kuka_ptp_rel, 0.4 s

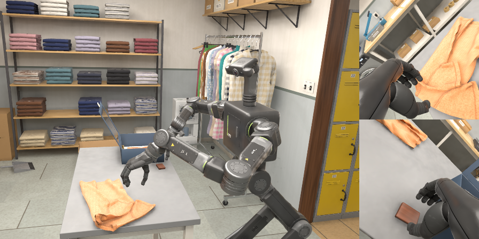R joints 75 75 -90 134 41 -60 63, 393 -257 56, 0 0 -100, 99 14 0, 53, tips 15 13 124, 21 80 126, 4 81 125, -12 81 122, -28 83 109. L joints 74 45 -62 98 55 -74 37, 578 199 153, 5 -1 -100, -98 20 -5, 42, tips 15 -18 124, 21 -75 125, 4 -76 126, -13 -76 122, -27 -78 109. Torso joints 278. Base. Camera 683 1308 713, -23 -94 -26, -97 23 4

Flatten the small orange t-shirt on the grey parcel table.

R: PTP_REL {A1 1.19, A2 -2.54, A3 1.11, A4 -1.59, A5 1.91, A6 -1.92, A7 -0.03}
R: GRIP(52.8)
L: GRIP(42.3)
